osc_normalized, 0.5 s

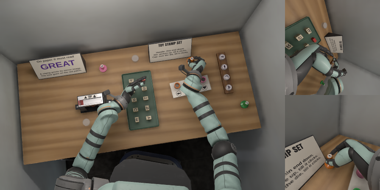R 655 -99 865, 57 42 -70, 59 -81 -1, 5, tips 13 25 105, 14 49 105, 5 37 60. L 487 99 979, 58 -73 37, -56 -2 83, 38, tips 13 -4 105, 13 -74 105, 5 -37 63. Base. Camera 163 25 2205, 21 5 -98, 17 -99 -2

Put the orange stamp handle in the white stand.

[-0.212, 0.155, 0.213, 0.534, 0.015, -0.014, 1.00, -0.006, -0.032, 0.016, -0.006, 0.029, 0.016, 0.000, 0.001, -0.019, 0.000, 0.000, 0.000, 0.000, 0.000, 0.000, 0.04, 0.000, 0.000, 0.000, 0.000, 0.000, 0.000, 0.000, 0.000, 0.000, 0.000, 0.000, 0.000]
